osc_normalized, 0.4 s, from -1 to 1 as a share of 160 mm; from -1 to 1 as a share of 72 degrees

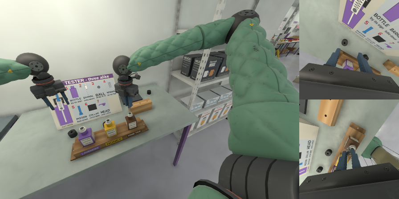R 584 -127 200, 1 0 -100, -76 -65 -1, 14. L 719 204 213, 0 0 -100, 34 -94 0, 54. Base. Camera 142 -38 540, 73 -36 -58, -44 -90 0

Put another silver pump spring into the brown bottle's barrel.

[-0.059, 0.022, -0.058, 0.000, 0.000, 0.000, 0.79, 0.005, 0.000, -0.003, 0.000, 0.000, 0.000, 0.02, 0.000, 0.000, 0.000]
